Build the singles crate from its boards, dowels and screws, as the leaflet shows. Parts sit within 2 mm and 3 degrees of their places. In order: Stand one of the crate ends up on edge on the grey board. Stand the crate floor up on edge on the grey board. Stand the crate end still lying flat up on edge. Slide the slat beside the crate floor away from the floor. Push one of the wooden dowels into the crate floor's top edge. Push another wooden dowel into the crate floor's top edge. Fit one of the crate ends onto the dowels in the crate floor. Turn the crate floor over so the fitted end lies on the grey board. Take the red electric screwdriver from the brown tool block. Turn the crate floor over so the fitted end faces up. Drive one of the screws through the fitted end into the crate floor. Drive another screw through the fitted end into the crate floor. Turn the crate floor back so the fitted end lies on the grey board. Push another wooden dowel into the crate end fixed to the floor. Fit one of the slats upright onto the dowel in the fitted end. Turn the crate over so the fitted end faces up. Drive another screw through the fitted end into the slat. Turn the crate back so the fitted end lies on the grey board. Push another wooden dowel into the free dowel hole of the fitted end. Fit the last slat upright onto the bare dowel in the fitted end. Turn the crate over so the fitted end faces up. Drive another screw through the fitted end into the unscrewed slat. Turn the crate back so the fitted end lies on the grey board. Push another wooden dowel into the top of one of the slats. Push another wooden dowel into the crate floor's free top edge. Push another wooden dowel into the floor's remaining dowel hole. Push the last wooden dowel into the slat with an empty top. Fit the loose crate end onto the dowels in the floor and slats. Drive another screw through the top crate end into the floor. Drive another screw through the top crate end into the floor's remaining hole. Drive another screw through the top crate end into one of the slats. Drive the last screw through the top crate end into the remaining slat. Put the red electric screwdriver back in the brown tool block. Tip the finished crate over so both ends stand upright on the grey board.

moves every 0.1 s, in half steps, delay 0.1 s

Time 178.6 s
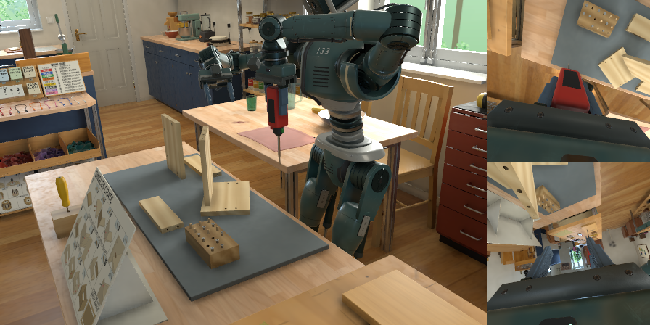C522 R474588611519557420597500523066e484576725 L516580536501600500442501582042e584526507

B499502482
B499504465
B498506449
B498507438
B498508432
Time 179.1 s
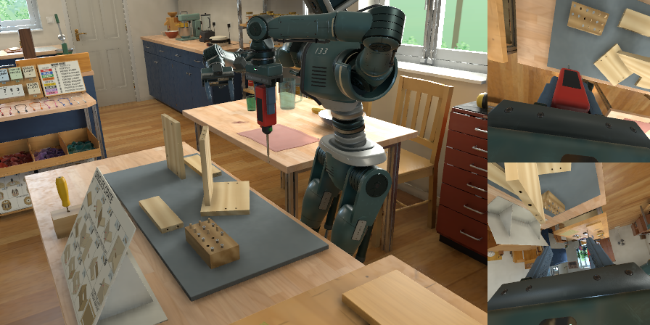C522 R474588620511557418599500513066e495576732 L507580542501600500451501587042e573526506

B498509430
B497508433
B498507442
B498505454
B499504469
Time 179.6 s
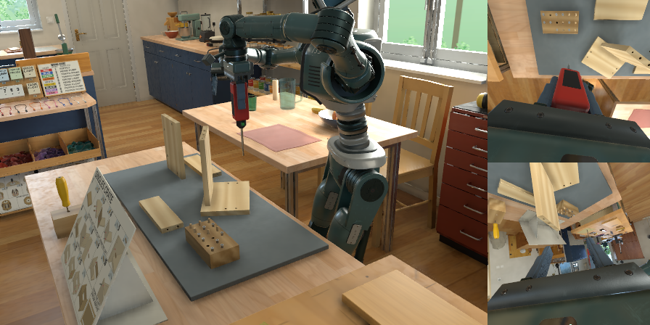C522 R477588643490557418599500489066e524576747 L490580559501600500473501596042e545526508

B500501486
hold
hold
hold
hold
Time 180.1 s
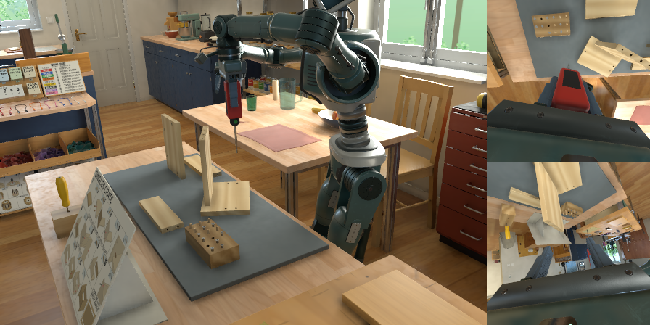C522 R478588648486557419599500483066e531576749 L486580563501600500479501598042e539526510

hold
R500510500e500510500 L500508500e500508500
R500526500e500526500 L500524500e500524500
R500540500e500538500 L500538500e500538500
R500546500e500542500 L500544500e500544500
R500540500e500542500 L500540500e500542500
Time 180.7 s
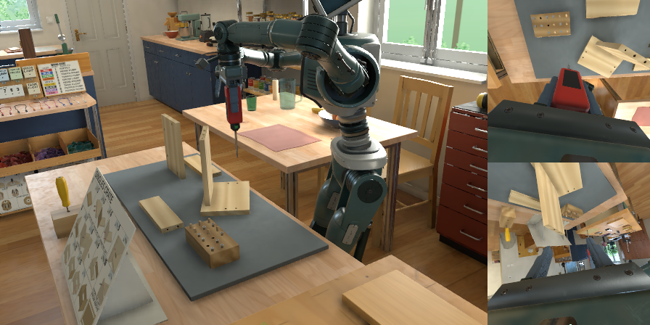C522 R478593648486557419599500483066e531581749 L486585563501600500479501598042e539531510

R500528500e500534500 L500526500e500532502
L500508502
hold
hold
hold
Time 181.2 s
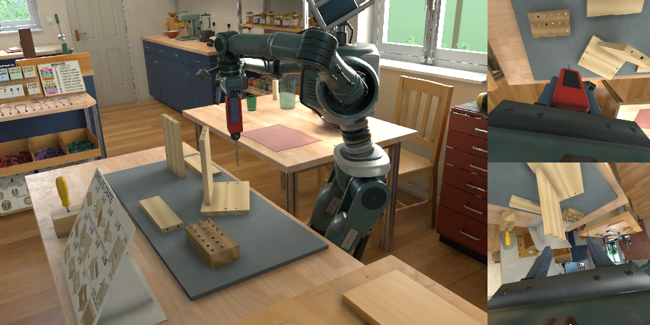C522 R478599648486557419599500483066e531587749 L486591563501600500479501598042e539537510

hold
hold
R498502502501500504500
R491502505501500510500
R479504509502500518500
R469506512505502526500
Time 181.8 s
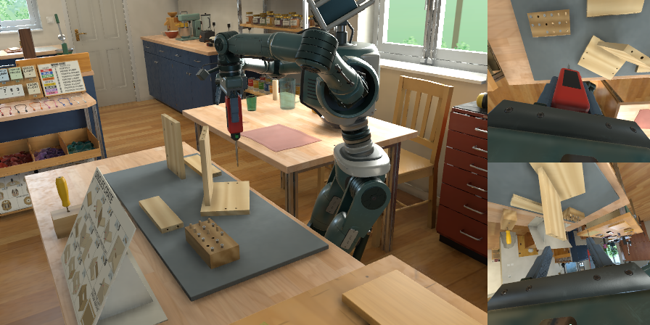C522 R477599648484557419599504483066e531587749 L486591563501600500479501598042e539537510

R460508515507502535500
R452508520510500545500
R445506525513500553500e510514503
R441502530518500560500e513514504
R438498534523498566500e513514504
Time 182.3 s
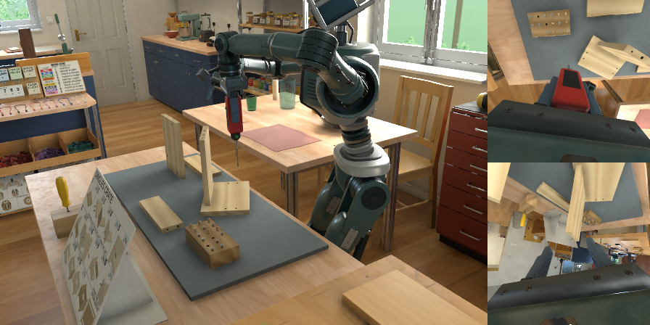C522 R466601653464554424591538484066e533589750 L486591563501600500479501598042e539537510

R437494541529498571500e515514506
R437490544534496578500e517512506
R443484546541496581500e519514506
R448478547547494585500e521512507
R456474546554494586500e521512507
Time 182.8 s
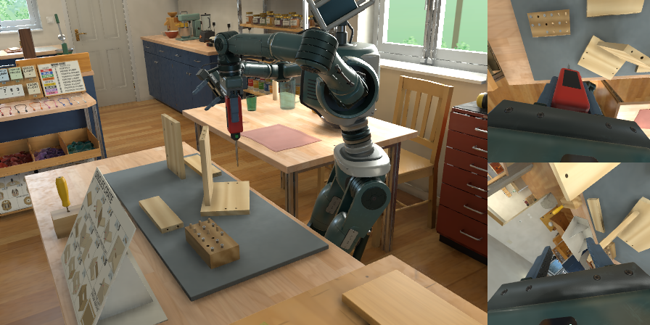C522 R448598665432537437540591511066e538593752 L486591563501600500479501598042e539537510

R463470541558494587500e521512507
R474464530556494586500e519518504
R480460517547492581500e512518500
R490462499536488574500e505520495
R502468482525484567500e501524492
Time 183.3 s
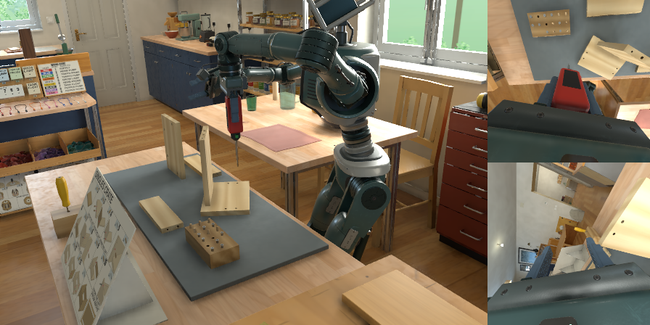C522 R441591673418510444474581552066e542596752 L486591563501600500479501598042e539537510

R514478468518476558500
R527494458515470551500
R536510455516466544500e494534483
R546530454517464538500e496532484
R551546455522462531500e496528484
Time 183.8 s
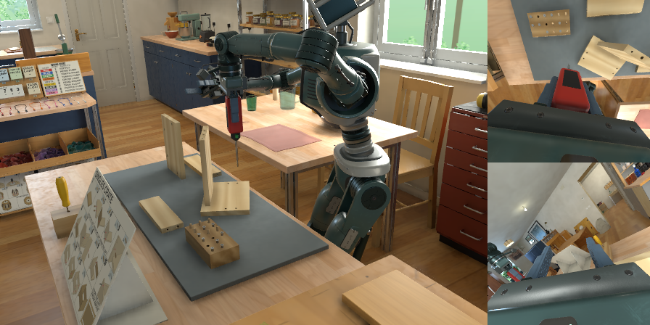C522 R445587664435482426427545553066e541603749 L486591563501600500479501598042e539537510

R553558459524464527500e496524486
R554566465525466521500e496522486
R553570471524466515500e498520488
R548568478524470511500e498518488
R542568484523474509500e499514490
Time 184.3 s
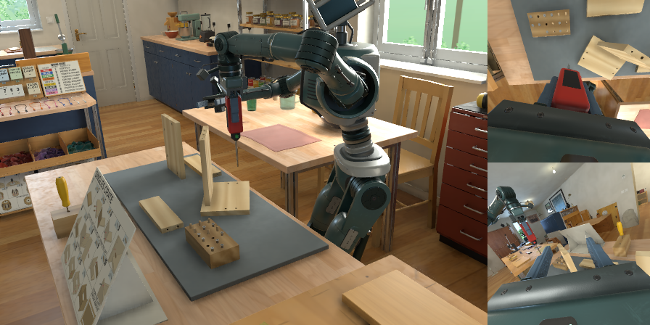C522 R459602654467489406406517531066e541610746 L486591563501600500479501598042e539537510

R537560489521476505500e499512492
R531550492517480504500e497510492
R524540495512486502500e499508496
R514528498508492501500e500504498
R508512501504496499500e500502498
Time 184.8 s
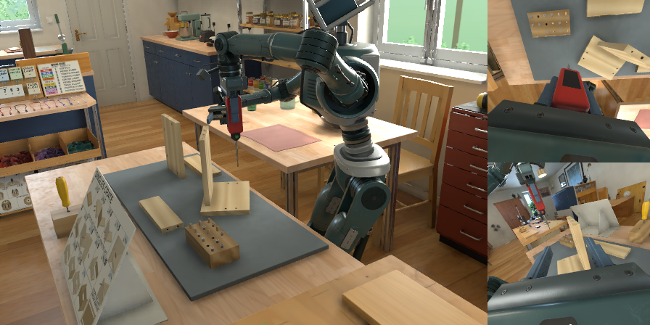C522 R468617651486504401401508514066e541613744 L486591563501600500479501598042e539537510

R504502501502498500500
R500500500
hold
hold
R495518493500498502472
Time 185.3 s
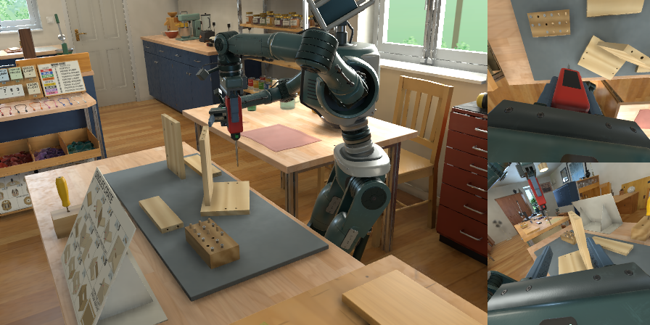C522 R469619651488506401401508513066e540613744 L486591563501600500479501598042e539537510

R490542485498496502500
R483566478496494502500
R479582475497494504500
R478590471497492506500
R478592469497492506500
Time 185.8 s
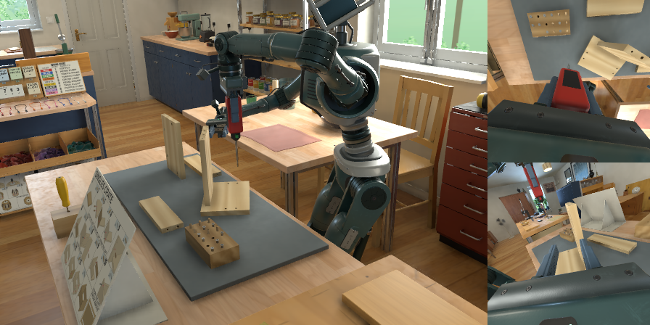C522 R465634646492504400400505508038e535623732 L486591563501600500479501598042e539537510

R476592469497492504500
R476588469499494504500
R481572474499494504500
R486554482498496502500
R491530491
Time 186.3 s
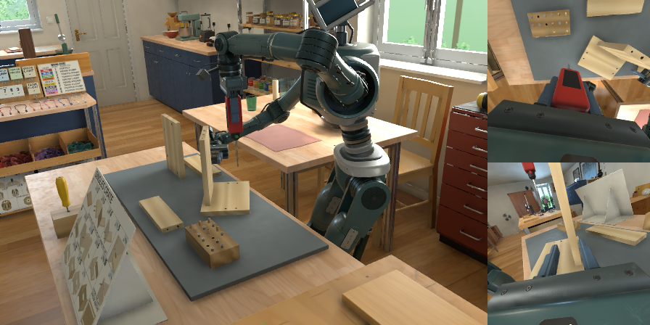C522 R459656639499500400400500501038e527630713 L486591563501600500479501598042e539537510

hold
R500500502
hold
R500500500
R499498492
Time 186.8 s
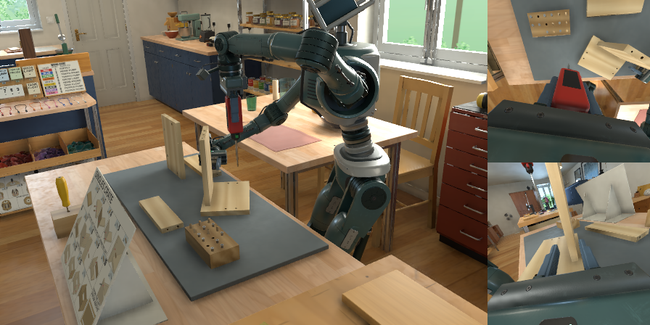C522 R459658638499500400400500501038e526630712 L486591563501600500479501598042e539537510

R497498480
R499498460
R499498444500500502500
R500498436
R498500438
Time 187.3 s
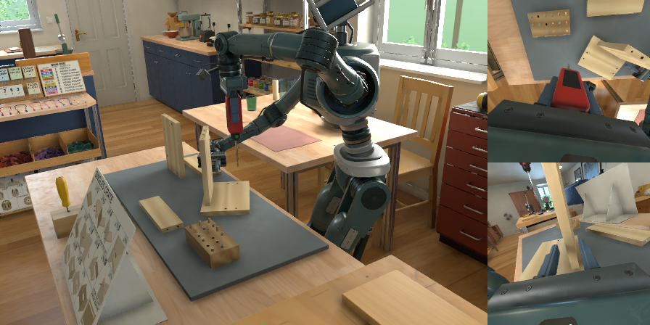C522 R458658630499500400400500501038e525631708 L486591563501600500479501598042e539537510

R500500452
R500500468
R500500486
hold
R500500500
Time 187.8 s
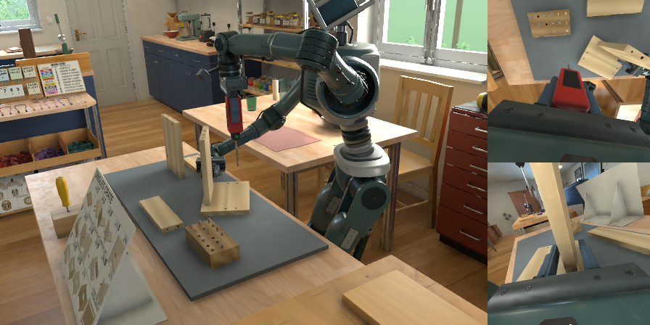C522 R458658619499500400400500501038e523632702 L486591563501600500479501598042e539537510

R500500500500500500462
hold
hold
hold
hold
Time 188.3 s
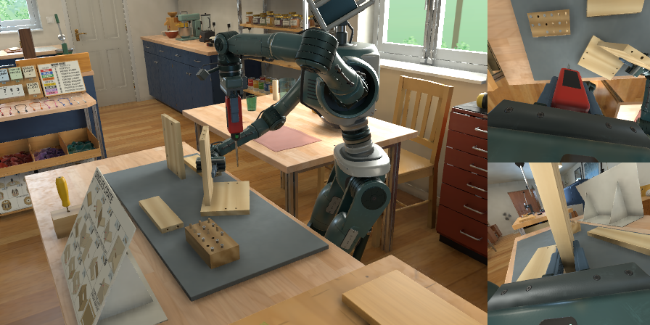C522 R458658619499500400400500501018e523632702 L486591563501600500479501598042e539537510

hold
hold
hold
hold
hold
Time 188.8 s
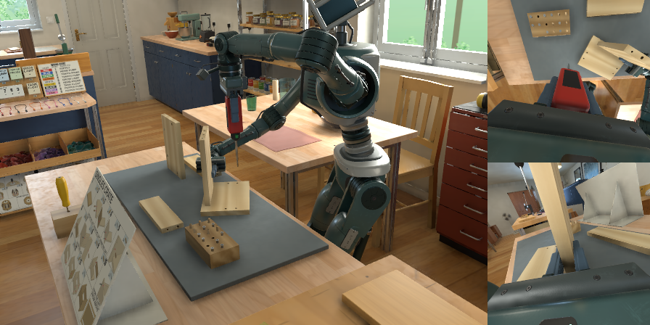C522 R458658619499500400400500501018e523632702 L486591563501600500479501598042e539537510

R502492500
R502484500
R502470498 L502498500
R502460500
R502454500495500495500
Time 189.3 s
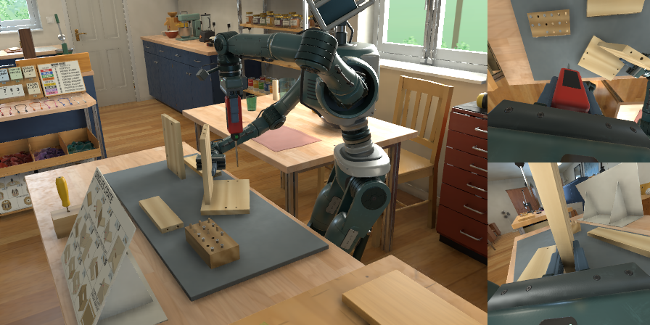C522 R458655619499503400400499501018e524632704 L486591563501600500479501598042e539537510

R504456499494500489500
R508462499495500476500
R512470500493500465500e501492520
R516476500494500454500
R518478500496500450500
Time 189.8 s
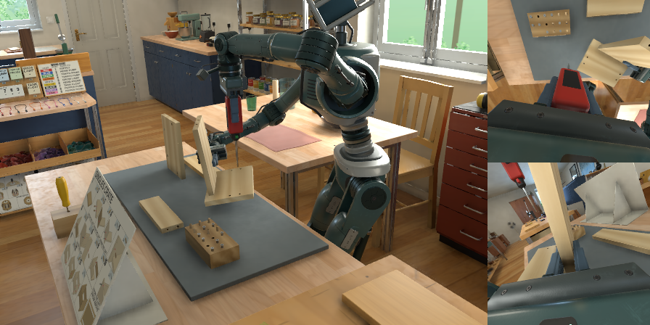C522 R460647619499502400402519501018e524629710 L486591563501600500479501598042e539537510

R518480500496500450500
R518482502495500448500
R520482499495500448500
R518482500495500448500
R520480499496500450500
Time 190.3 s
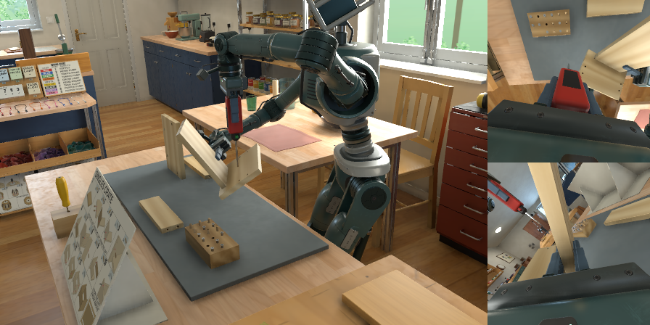C522 R464643619499501400421561502018e525627716 L486591563501600500479501598042e539537510

R518480502498500450500
R518480502495500448500
R518480502493500448500
R520482499495500448500
R520482499496500450500
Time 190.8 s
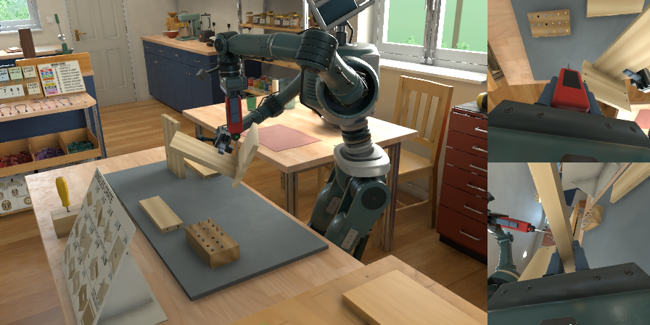C522 R470639619498501400462593502018e525623723 L486591563501600500479501598042e539537510

R518480500496500450500
R518482502496500450500
R518482500496498450500e496480517
R518482500496498450500
R518478500494500450500
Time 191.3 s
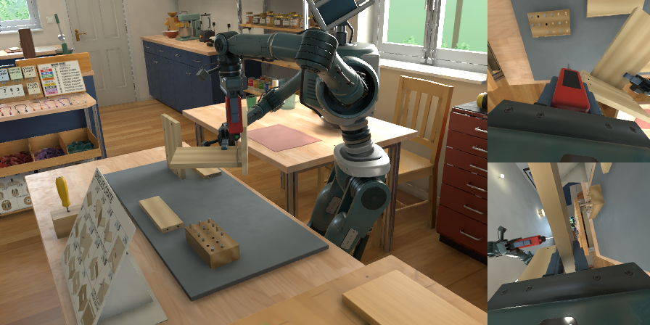C522 R474636619498501400504600501018e525619727 L486591563501600500479501598042e539537510

R520480501496500450500
R520482499496498450500
R518482500496498452500
R518482500494500452500
R518480502494500452500
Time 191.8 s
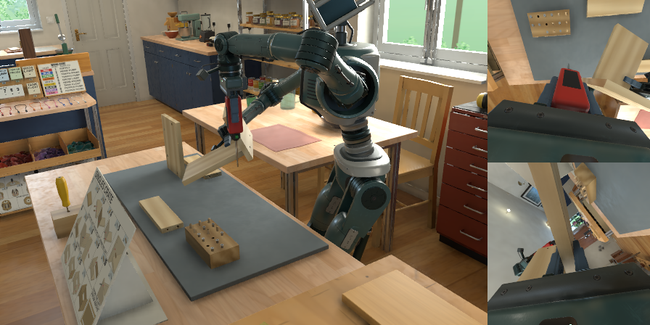C522 R478632619498501400549587500018e524614731 L486591563501600500479501598042e539537510

R520482501496498452500
R520480499496498452500
R518480500496500452500
R518480500496500452500
R518480500494498452500
